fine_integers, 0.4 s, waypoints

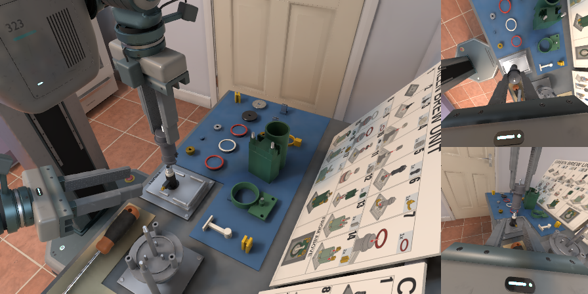R 452 -154 86, 39 85 -34, 91 -42 0, 46. L 490 -71 165, 0 1 -100, 98 -19 0, 34. Camera 808 -386 538, -38 61 -70, 87 49 -4
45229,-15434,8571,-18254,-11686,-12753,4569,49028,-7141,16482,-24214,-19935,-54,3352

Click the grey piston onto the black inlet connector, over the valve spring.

45239,-15372,8579,-18252,-11694,-12763,4569,48495,-7919,16193,-28467,-13327,40,2367
